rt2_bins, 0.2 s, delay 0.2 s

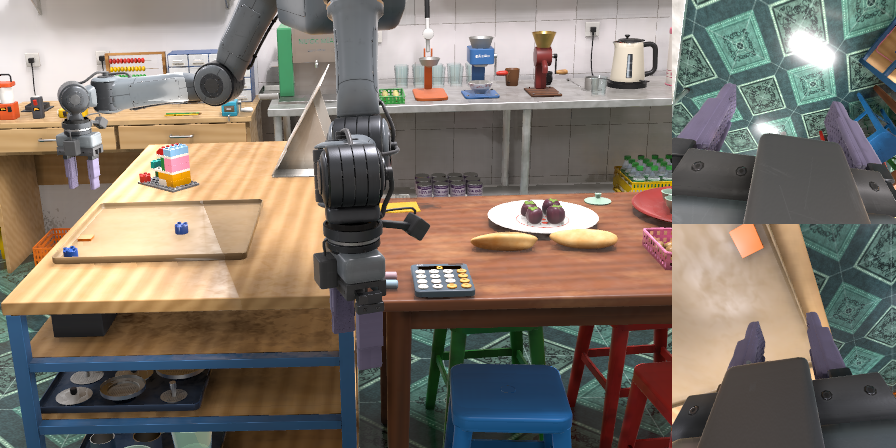R 505 -470 968, 1 0 -100, 87 -50 1, 46. L 203 737 1051, 0 0 -100, 0 -100 0, 94. Base. Camera 493 1680 1527, -26 -91 -31, -96 29 -3

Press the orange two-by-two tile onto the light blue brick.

0 129 134 125 128 128 99 131 128 128 128 128 128 128 0 128 128 128
